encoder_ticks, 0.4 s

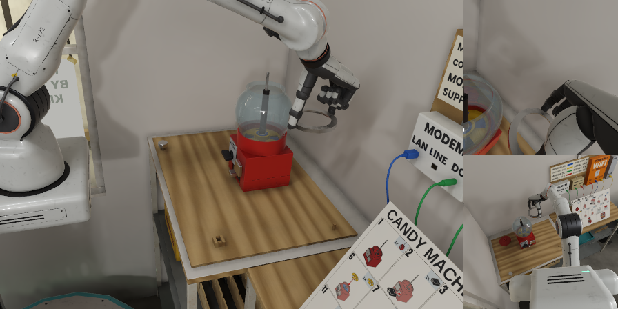R joints 15 26 84 24 52 -65, 749 -56 277, -1 14 -99, 95 30 3, 83, tips 21 -8 177, 21 129 178, 9 64 89, -14 61 79, -31 59 72. Torso joints 589. Base. Camera 248 -882 701, 28 81 -51, 95 -30 5
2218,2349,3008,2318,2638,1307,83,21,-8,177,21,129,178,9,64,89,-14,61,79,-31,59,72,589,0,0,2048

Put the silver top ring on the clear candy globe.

2167,2262,2995,2209,2697,1454,68,22,9,180,22,115,179,9,64,89,-14,61,79,-30,59,73,589,0,0,2048
